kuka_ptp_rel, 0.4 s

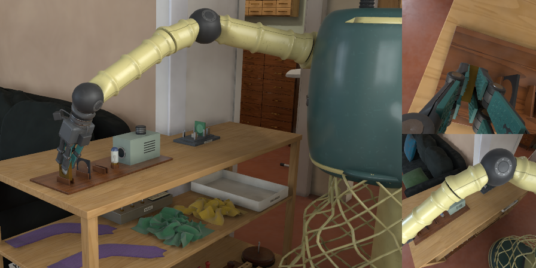R joints 106 -16 46 58 102 62 97, 913 248 822, 42 -20 -88, -44 -90 0, 11. Torso joints 577. Base. Camera 282 1477 1230, 17 -96 -23, -98 -18 3

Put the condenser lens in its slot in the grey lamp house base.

PTP_REL {A1 7.68, A2 6.26, A3 1.53, A4 11.76, A5 0.06, A6 -0.07, A7 2.37}
GRIP(6.4)
